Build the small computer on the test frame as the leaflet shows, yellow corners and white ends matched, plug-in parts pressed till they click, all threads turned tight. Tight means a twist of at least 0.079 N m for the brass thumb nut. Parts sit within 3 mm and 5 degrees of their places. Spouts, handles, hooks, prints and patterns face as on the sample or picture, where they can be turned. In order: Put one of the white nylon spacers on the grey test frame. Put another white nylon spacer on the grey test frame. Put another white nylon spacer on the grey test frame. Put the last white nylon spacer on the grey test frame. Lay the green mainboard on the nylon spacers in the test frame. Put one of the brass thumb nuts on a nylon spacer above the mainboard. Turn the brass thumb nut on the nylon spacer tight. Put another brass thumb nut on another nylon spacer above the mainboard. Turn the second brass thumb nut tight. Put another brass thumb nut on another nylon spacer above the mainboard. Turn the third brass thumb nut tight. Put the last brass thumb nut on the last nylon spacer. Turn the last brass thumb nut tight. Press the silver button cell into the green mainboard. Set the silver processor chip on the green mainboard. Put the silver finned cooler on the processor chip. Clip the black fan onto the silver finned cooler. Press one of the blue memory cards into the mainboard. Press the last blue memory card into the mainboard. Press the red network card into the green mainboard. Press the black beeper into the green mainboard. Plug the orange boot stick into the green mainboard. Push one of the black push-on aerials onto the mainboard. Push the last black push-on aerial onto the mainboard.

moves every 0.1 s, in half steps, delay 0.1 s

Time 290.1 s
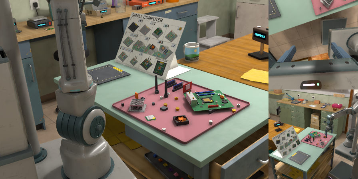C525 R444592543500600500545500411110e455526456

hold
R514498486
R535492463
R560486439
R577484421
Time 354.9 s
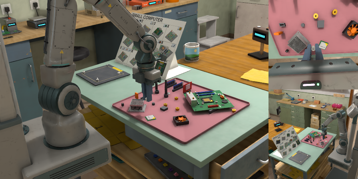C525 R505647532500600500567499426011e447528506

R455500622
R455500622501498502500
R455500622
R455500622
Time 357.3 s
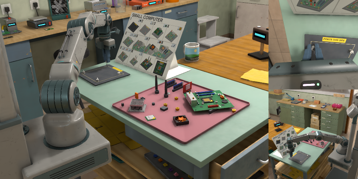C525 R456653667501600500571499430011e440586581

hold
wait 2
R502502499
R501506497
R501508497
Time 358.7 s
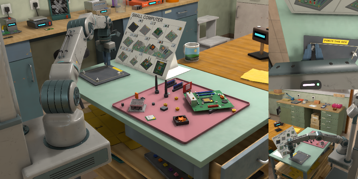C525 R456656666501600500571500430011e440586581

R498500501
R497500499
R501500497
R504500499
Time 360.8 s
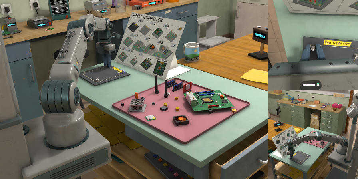C525 R456659667501600500572500430018e440587581

R511434489500498500500
R525434471500496500500
R547450448500492500536e507422461
R568470425500488500500
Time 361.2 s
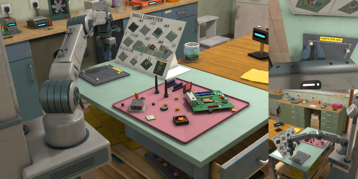C525 R459649664501600500573500431018e441581578

R582486411500486500500
R588494405500484500500
R587496403500482500500
R587498403500480500500
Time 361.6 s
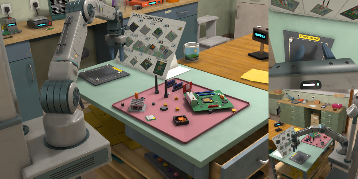C525 R474645647501600501579500439054e445564567

R587498403498480501500
R589498402497480499500
R587498403499478498500
R588498405500478500500
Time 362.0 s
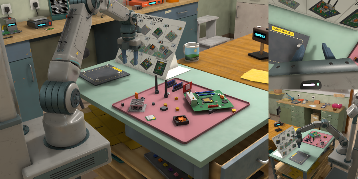C525 R492644627501600500587500451054e453553555

R588498405500478500500
R589498402498476501500
R587498403498476501500e533484457
R588500405500476500500
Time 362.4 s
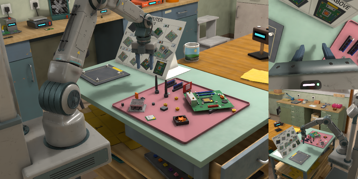C525 R510644607500600501594500466054e461547544

R586500405499476498500
R587498403499476498500
R587498403500478500500
R588498405500478500500
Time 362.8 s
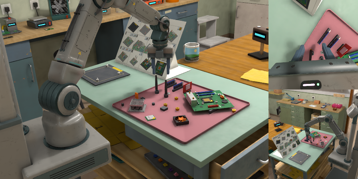C525 R527644587501600500598499482054e468545536

R588498405498480501500
R587500403498480501500
R589500402500482500500
R589498402499482498500
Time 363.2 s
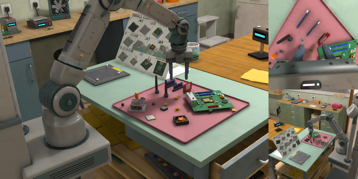C525 R545644567500600500600500497054e477546528

R584502406499484498500
R578512413500486500500e546524474
R565524428500490500500
R544538453500494500500
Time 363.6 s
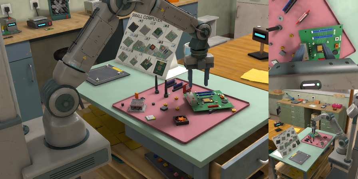C525 R562644548500600500600500509054e487549520

R523536476499496498500
R509520490
hold
R498500501
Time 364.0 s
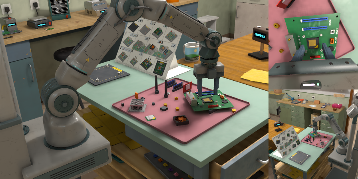C525 R569651541500600500599500512054e493553519

hold
R500508500
R500522500
R500530500500502500497
